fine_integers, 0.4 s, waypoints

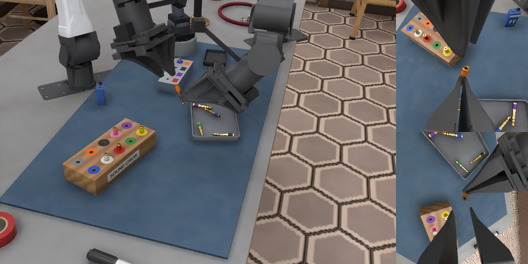R 331 -204 147, 37 13 -92, 76 52 38, 25. L 358 -175 99, -24 -68 -69, -80 55 -26, 5. Camera 1022 -548 583, -68 42 -60, 50 87 4
33114,-20380,14721,13466,24931,4279,2466,35777,-17506,9859,10335,-22479,7569,505

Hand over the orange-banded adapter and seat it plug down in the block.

33399,-19064,14215,12454,25079,4548,2465,35780,-17493,9860,10327,-22495,7569,0
